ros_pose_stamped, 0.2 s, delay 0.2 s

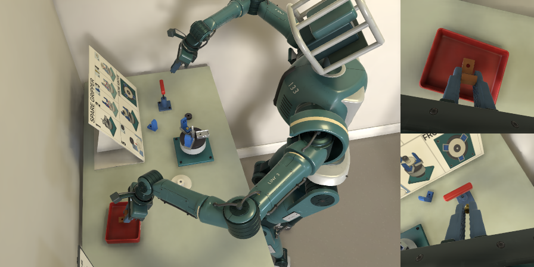R 564 -174 1060, 51 5 -86, 11 -99 1, 9. L 593 412 917, 45 14 -88, 32 -95 1, 20. Base. Camera 249 908 2006, 12 -63 -77, -98 -18 -1
right_pose: {position: {x: 0.5640, y: -0.1735, z: 1.0599}, orientation: {x: -0.962, y: -0.053, z: -0.267, w: 0.012}}
right_gripper: {position: 0.0086}
left_pose: {position: {x: 0.5935, y: 0.4122, z: 0.9167}, orientation: {x: -0.957, y: -0.158, z: -0.240, w: 0.036}}
left_gripper: {position: 0.0195}
base: {forward: 0.0000, left: 0.0000, turn_left: 0.000}

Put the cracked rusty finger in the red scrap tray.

right_pose: {position: {x: 0.5639, y: -0.1736, z: 1.0599}, orientation: {x: -0.962, y: -0.053, z: -0.267, w: 0.012}}
right_gripper: {position: 0.0000}
left_pose: {position: {x: 0.5935, y: 0.4122, z: 0.8946}, orientation: {x: -0.957, y: -0.158, z: -0.240, w: 0.036}}
left_gripper: {position: 0.0081}
base: {forward: -0.0002, left: 0.0000, turn_left: 0.000}
